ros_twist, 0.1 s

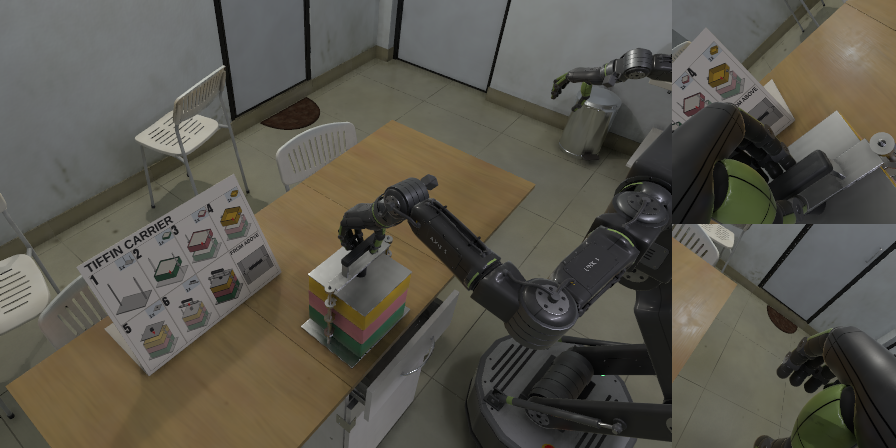R 422 -371 267, 21 -2 -98, 98 0 21, 55, tips 15 12 124, 21 81 126, 4 82 125, -13 82 121, -28 84 110. L 445 509 261, -3 1 -100, -100 0 3, 23, tips 15 -25 124, 19 -63 126, 3 -63 125, -12 -62 121, -28 -57 109. Base. Camera -43 1105 1058, 50 -52 -69, -71 -71 1

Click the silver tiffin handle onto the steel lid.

right_twist: {linear: {x: 0.000, y: 0.000, z: 0.000}, angular: {x: 0.00, y: 0.00, z: 0.00}}
right_gripper: {position: 0.055}
right_thumb: {thumb_x: 0.000, thumb_y: 0.000, thumb_z: 0.000}
right_index: {index_x: 0.000, index_y: 0.000, index_z: 0.000}
right_middle: {middle_x: 0.000, middle_y: 0.000, middle_z: 0.000}
right_ring: {ring_x: 0.000, ring_y: 0.000, ring_z: 0.000}
right_little: {little_x: 0.000, little_y: 0.000, little_z: 0.000}
left_twist: {linear: {x: 0.000, y: 0.000, z: 0.000}, angular: {x: 0.00, y: 0.00, z: 0.00}}
left_gripper: {position: 0.024}
left_thumb: {thumb_x: -0.001, thumb_y: -0.029, thumb_z: -0.001}
left_index: {index_x: 0.011, index_y: -0.010, index_z: 0.000}
left_middle: {middle_x: 0.012, middle_y: -0.011, middle_z: -0.001}
left_ring: {ring_x: 0.001, ring_y: -0.011, ring_z: 0.000}
left_little: {little_x: 0.000, little_y: -0.060, little_z: 0.000}
cmd_vel: {linear: {x: 0.000, y: 0.000}, angular: {z: 0.00}}
